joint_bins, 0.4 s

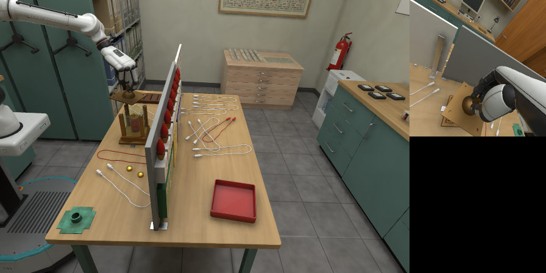R joints -14 8 94 -42 58 31, 671 98 272, -2 0 -100, 94 -35 -2, 10, tips 21 50 176, 34 80 178, 8 82 177, -14 61 80, -31 60 72. Torso joints 471. Base. Camera 993 -990 753, 5 82 -57, 100 -2 6

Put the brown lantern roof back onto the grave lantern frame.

154 132 134 196 87 38 0 128 128 128 128 128 128 128 128 128 128 128 128 128 128 128 128 128 128 128
